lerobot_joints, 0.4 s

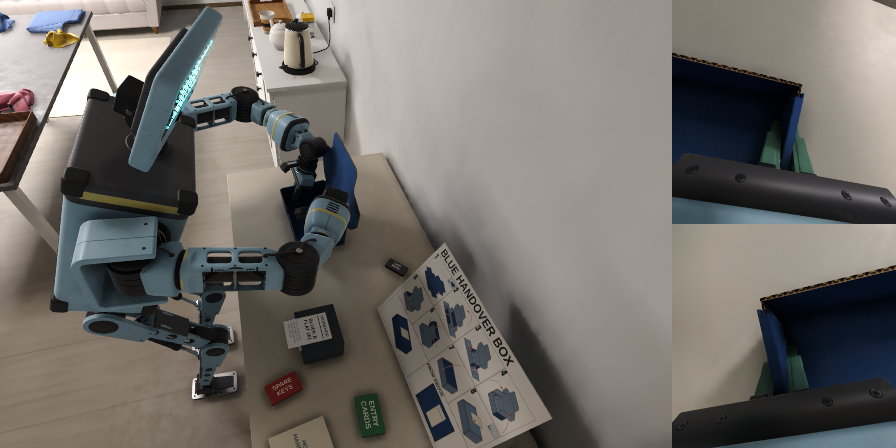R joints 110 13 -98 76 100 -88 59, 481 -45 22, -32 -2 -95, -6 100 0, 9. L joints 106 37 -91 92 98 -93 58, 463 190 36, -36 -2 -93, -5 100 0, 9. Torso joints 387. Base. Camera 335 -793 997, 19 63 -75, 97 -25 3
{"right_j1.pos": 109.6, "right_j2.pos": 13.1, "right_j3.pos": -98.2, "right_j4.pos": 76.4, "right_j5.pos": 100.5, "right_j6.pos": -87.7, "right_j7.pos": 59.3, "right_grip.pos": 8, "left_j1.pos": 106.0, "left_j2.pos": 37.0, "left_j3.pos": -90.9, "left_j4.pos": 91.9, "left_j5.pos": 97.8, "left_j6.pos": -93.4, "left_j7.pos": 58.0, "left_grip.pos": 8, "t1.pos": 387.4, "forward.pos": 0.0, "left.pos": 0.0, "turn_left.pos": 0.0}

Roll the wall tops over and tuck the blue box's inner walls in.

{"right_j1.pos": 108.8, "right_j2.pos": 12.2, "right_j3.pos": -98.1, "right_j4.pos": 73.5, "right_j5.pos": 102.4, "right_j6.pos": -89.4, "right_j7.pos": 57.5, "right_grip.pos": 6, "left_j1.pos": 103.9, "left_j2.pos": 36.6, "left_j3.pos": -91.6, "left_j4.pos": 90.2, "left_j5.pos": 96.7, "left_j6.pos": -91.7, "left_j7.pos": 56.4, "left_grip.pos": 6, "t1.pos": 386.5, "forward.pos": 0.1, "left.pos": 0.0, "turn_left.pos": 0.0}
